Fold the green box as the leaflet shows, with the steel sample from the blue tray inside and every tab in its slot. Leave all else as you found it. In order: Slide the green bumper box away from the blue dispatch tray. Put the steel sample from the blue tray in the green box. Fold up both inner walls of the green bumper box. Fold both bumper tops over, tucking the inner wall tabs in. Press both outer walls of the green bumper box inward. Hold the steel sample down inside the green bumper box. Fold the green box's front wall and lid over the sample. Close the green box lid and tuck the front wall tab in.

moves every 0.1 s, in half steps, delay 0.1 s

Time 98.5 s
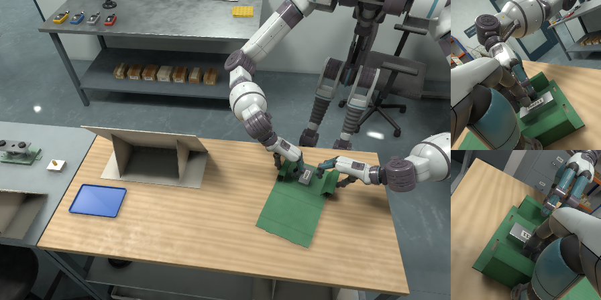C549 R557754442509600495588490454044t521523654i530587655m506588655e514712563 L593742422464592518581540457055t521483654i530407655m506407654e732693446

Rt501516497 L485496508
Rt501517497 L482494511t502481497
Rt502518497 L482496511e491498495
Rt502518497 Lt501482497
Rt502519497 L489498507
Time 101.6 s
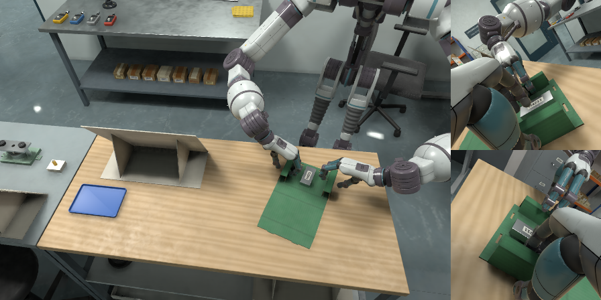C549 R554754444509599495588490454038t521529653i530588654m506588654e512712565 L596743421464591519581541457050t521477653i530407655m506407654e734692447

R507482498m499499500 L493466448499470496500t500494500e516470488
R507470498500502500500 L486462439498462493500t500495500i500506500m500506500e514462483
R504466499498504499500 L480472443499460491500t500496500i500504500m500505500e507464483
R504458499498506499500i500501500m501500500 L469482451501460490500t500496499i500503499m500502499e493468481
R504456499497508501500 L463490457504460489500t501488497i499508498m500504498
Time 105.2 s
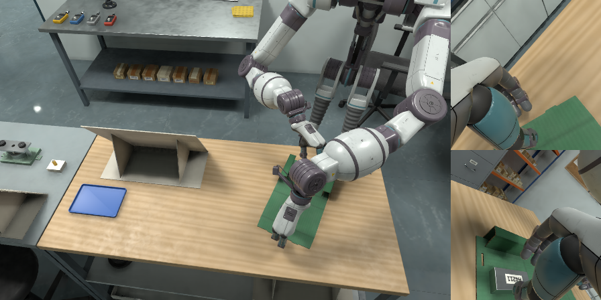C549 R577743441499594466555472421038t521529653i530588654m506587654e530731581 L542745373510598520546478586031t521467653i530416654m506416654e652674437

R504514499496504501500t500505500i500495500m500494500e532522512 L499510497
R504520499496504501500t500509500i500492500m500491500e541528515 L499514497
R501516498498506499500t500510500i500489500m500489500e541526511 L501510498
R500518500t500510500i500489500m500490500e541524511 L500512500
R500520500500504500500t500508500i500494500m500495500e539524508 L502518501
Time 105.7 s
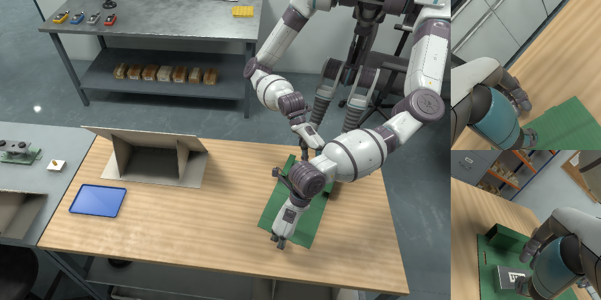C549 R577747441498593464552471420016t522540653i530577654m506575654e539736583 L542748372510597520546478586031t521467653i530416654m506416654e650675438

R500518500t500502500i500496500m500496500e537522508 L501514498
R500520500500502500500t500502500i500497500e531518508 L500514500
R500522500t500503499i500496499m500498499 L499516502
R500524500t500499500i500499500m499500500 L499512502
R500524500t500499500i500499500m500499500 L502512501
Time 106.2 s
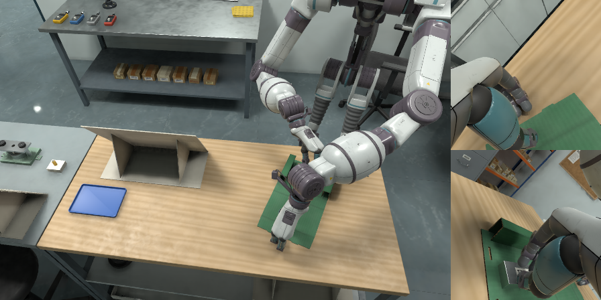C549 R577750441498593464551470419003t520548651i530571654m506571654e545740585 L542751372510598520546478586031t521467653i530416654m506416654e649676439

R501520498t502503499i500496499m500497499
R499518496500500500500t503509498i499491497m500495498
Rt503509498i499491497m500495498
Rt503505499m500497499
R501510496t503499501i500496499m501500500 L503504505
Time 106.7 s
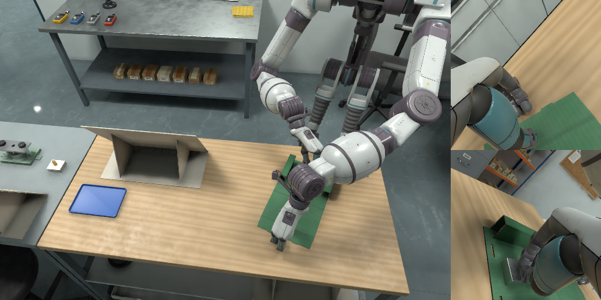C549 R577752441497593464551470419000t520556649i529568653m506567653e545740586 L542752372510598519546478586031t521467653i530417654m506416654e650676439

Rt502494503i500499500m500502501 L508502513i500498501
Rt502493503 L512500521
Rt502493503i501500500m500502501 L516502524
Rt502488505i500503501m500503501 L512494521500500500500e529498488
Rt503486505 L508480515497500501500
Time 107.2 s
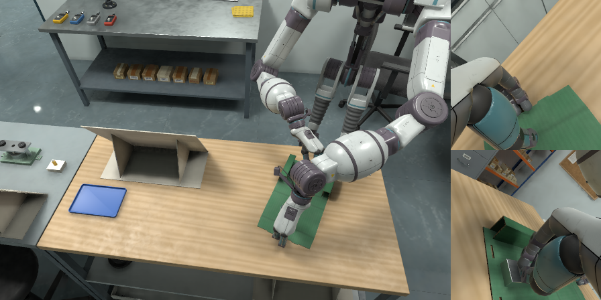C549 R577751441498593464551470419000t520555650i530570654m506570654e546740586 L544751377509598518546479586036t521467653i530413655m506410656e656677437

Rt503484505 L508462515492500504500i500503500m500508499
Rt503482505 L510448520487500507500i500505499m500511498
Rt502481505 L514442528485500508500i500506499m500513497
Rt502480505 L516442530482500509500i500508498m500515496
Rt501479505 L516446534482500511500i500508498m500516495e562492482
